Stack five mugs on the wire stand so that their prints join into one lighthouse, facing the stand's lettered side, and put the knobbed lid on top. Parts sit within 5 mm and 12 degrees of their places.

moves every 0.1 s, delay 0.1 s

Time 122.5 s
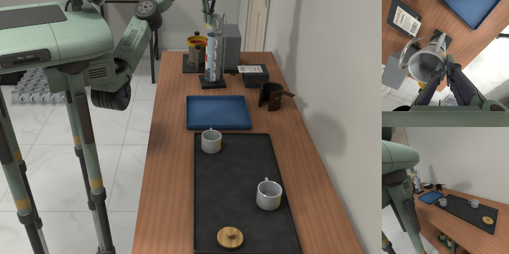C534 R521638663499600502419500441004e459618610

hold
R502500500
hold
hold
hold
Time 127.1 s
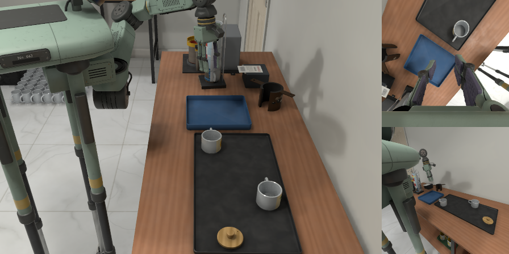C534 R518652562511598484417501445042e442624618

R504514445497500499500e538510497
R504514444497500499500e545515496
R504514443e546510491
R504514445e548508485
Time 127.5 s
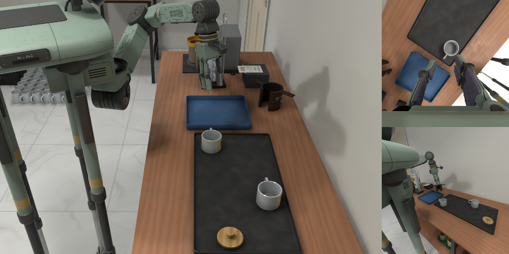C534 R520657538513597481417500445042e460627615

R504514445499501499500e547505480
R504514445e549507476
R504513445e545501471
R504514444e546503466
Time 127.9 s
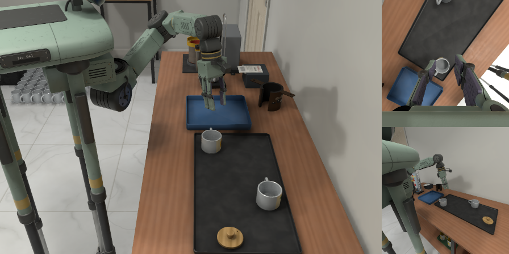C534 R521663518513597480416500445042e475629608

R504514446e544505464
R504514445e541503460
R504514444e541508456
R503513445e536508455
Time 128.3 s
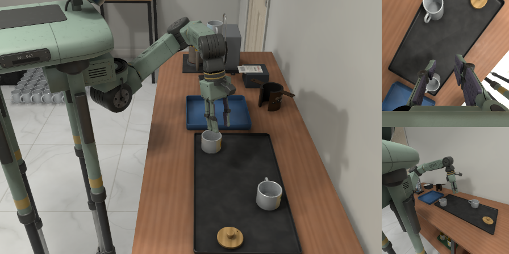C534 R523669492513597481416500445042e498630588

R504514444e531503452
R504514444
R504513445
R504513446
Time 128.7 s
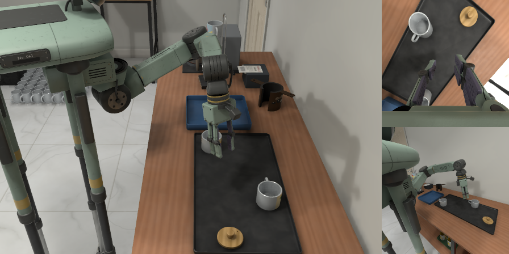C534 R524675468513597481416500445042e510630566

R505515445
R505516444
R505518446
R505521449
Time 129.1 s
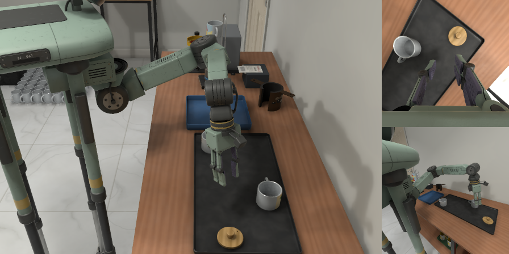C534 R525682445513597481416500445042e515631544

R504527454
R504534464
R503533478
R502528492
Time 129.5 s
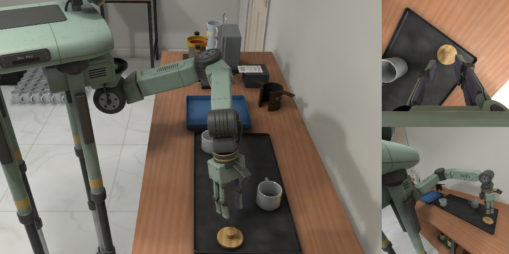C534 R526692429513597481416500445042e516636531

R502518500
R502509501
hold
hold
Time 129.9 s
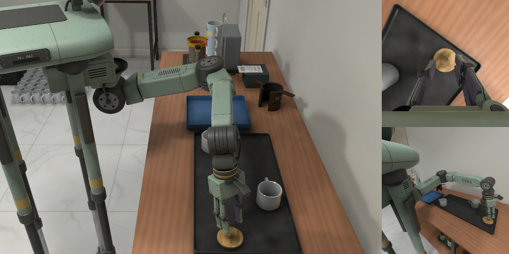C534 R527701426513597480416500445042e517640529

hold
hold
hold
R499499501
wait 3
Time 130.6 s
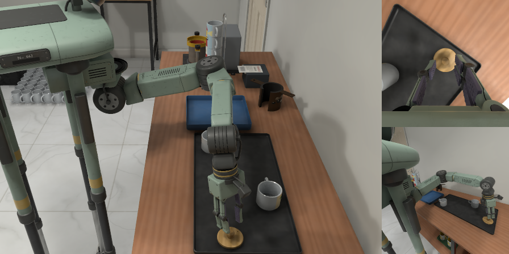C534 R526700427513597480416500445042e517639529

R500507500
R500513500
R500518500
R500518500500500500490
